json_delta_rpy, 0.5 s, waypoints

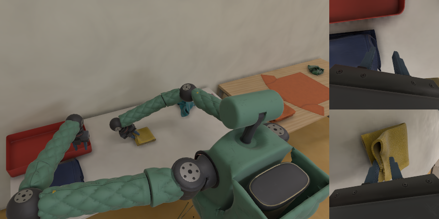R 719 187 838, -2 -64 -77, -2 -77 64, 27. L 654 560 961, 0 0 -100, -34 -94 0, 43. Base. Camera -257 600 1990, 64 -41 -65, -48 -88 9

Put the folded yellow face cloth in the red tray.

{"right": {"position": {"x": 0.3, "y": 32.7, "z": 8.2}, "rotation": {"roll": 0.8, "pitch": -0.1, "yaw": -0.1}, "grip": 0.28}, "left": {"position": {"x": 0.0, "y": 0.7, "z": -0.4}}}
